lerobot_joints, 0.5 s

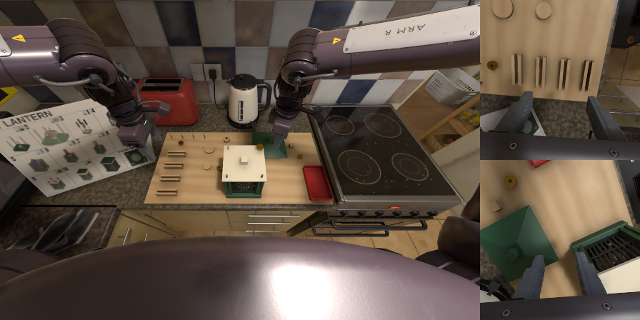R joints 124 27 -126 103 -65 25 93, 485 -132 197, -1 0 -100, -93 36 0, 38. L joints 141 51 -139 117 -71 23 56, 434 272 223, 0 0 -100, -100 0 0, 66. Torso joints 842. Base. Head 0 57. Camera 127 1 629, 54 0 -84, 0 -100 0
{"right_j1.pos": 124.1, "right_j2.pos": 26.6, "right_j3.pos": -125.9, "right_j4.pos": 102.7, "right_j5.pos": -65.0, "right_j6.pos": 25.3, "right_j7.pos": 93.1, "right_grip.pos": 34, "left_j1.pos": 141.2, "left_j2.pos": 50.9, "left_j3.pos": -139.2, "left_j4.pos": 116.9, "left_j5.pos": -71.2, "left_j6.pos": 23.2, "left_j7.pos": 56.5, "left_grip.pos": 60, "t1.pos": 841.8, "forward.pos": 0.0, "left.pos": 0.0, "turn_left.pos": 0.0, "pan.pos": 0.1, "tilt.pos": 57.2}

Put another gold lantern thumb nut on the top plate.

{"right_j1.pos": 117.5, "right_j2.pos": 33.4, "right_j3.pos": -127.5, "right_j4.pos": 99.1, "right_j5.pos": -65.3, "right_j6.pos": 18.9, "right_j7.pos": 34.9, "right_grip.pos": 34, "left_j1.pos": 141.3, "left_j2.pos": 51.0, "left_j3.pos": -139.2, "left_j4.pos": 117.0, "left_j5.pos": -71.3, "left_j6.pos": 23.4, "left_j7.pos": 56.4, "left_grip.pos": 60, "t1.pos": 840.6, "forward.pos": -0.1, "left.pos": 0.0, "turn_left.pos": 0.0, "pan.pos": 0.2, "tilt.pos": 57.2}
